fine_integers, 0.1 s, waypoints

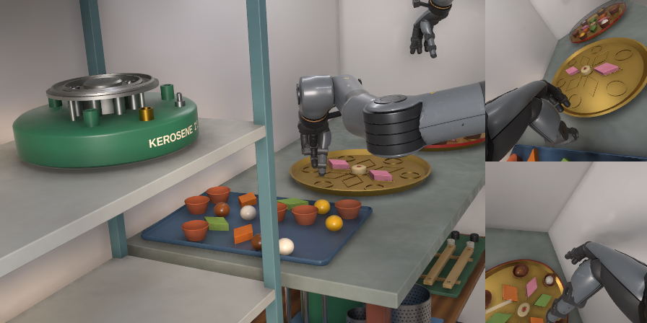R 657 -489 248, -1 1 -100, 77 -64 -2, 96, tips 17 -13 122, 29 106 123, 6 107 125, -18 107 121. L 607 154 81, 1 0 -100, -63 78 -1, 44, tips 17 -16 124, 26 -77 125, 6 -77 124, -13 -40 66. Base. Camera -270 1459 568, 62 -73 -29, -77 -63 -7
65708,-48878,24839,-28333,-13225,113,9600,1685,-1270,12194,2906,10597,12349,560,10700,12461,-1797,10680,12108,60673,15438,8129,-10424,29597,-88,4437,1680,-1650,12373,2632,-7747,12477,560,-7727,12443,-1309,-4001,6632,0,0,0

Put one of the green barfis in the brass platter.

65708,-48815,24903,-28342,-13227,117,9600,1682,-1267,12195,2905,10593,12351,560,10697,12462,-1797,10676,12109,62883,23669,7298,-13382,28392,-12,4454,1689,-1670,12375,2597,-7676,12475,560,-7643,12436,-1326,-3999,6643,0,1,2
